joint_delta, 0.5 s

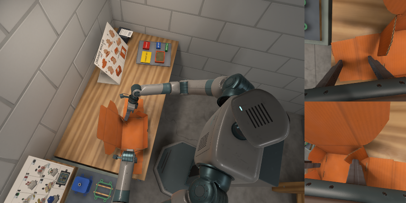R joints 28 20 -39 82 59 -71 9, 606 -53 54, 9 56 -82, 36 -79 -50, 0. L joints 43 42 -86 109 48 -76 96, 432 206 15, 0 0 -100, 41 -91 0, 88. Torso joints 926. Base. Camera 287 305 1329, 14 -40 -90, -91 -41 4

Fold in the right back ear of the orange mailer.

R548558502449535435445540 L494496497485493512495499 T499 B500500500
